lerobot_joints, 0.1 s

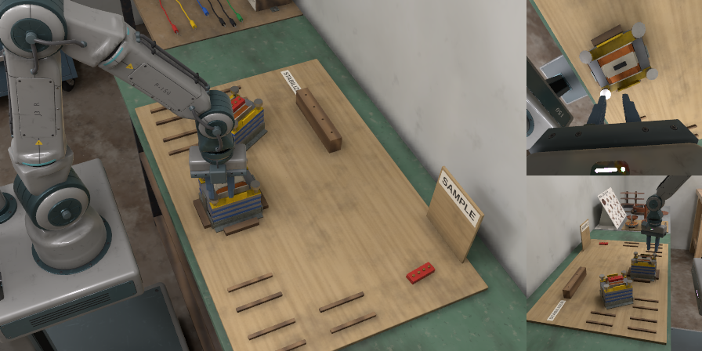R joints -14 5 -24 135 4 40 97, 379 -51 136, 1 1 -100, 94 -34 0, 29. Torso joints 456. Base. Camera 144 -849 1138, 25 61 -76, 92 -39 -1
{"j1.pos": -13.5, "j2.pos": 5.1, "j3.pos": -23.8, "j4.pos": 135.2, "j5.pos": 3.8, "j6.pos": 39.9, "j7.pos": 97.0, "grip.pos": 27, "t1.pos": 456.3, "forward.pos": 0.0, "left.pos": 0.0, "turn_left.pos": 0.0}

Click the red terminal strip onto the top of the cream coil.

{"j1.pos": -6.4, "j2.pos": 12.5, "j3.pos": -22.7, "j4.pos": 127.5, "j5.pos": 8.6, "j6.pos": 40.3, "j7.pos": 71.9, "grip.pos": 27, "t1.pos": 456.2, "forward.pos": 0.0, "left.pos": 0.0, "turn_left.pos": 0.0}
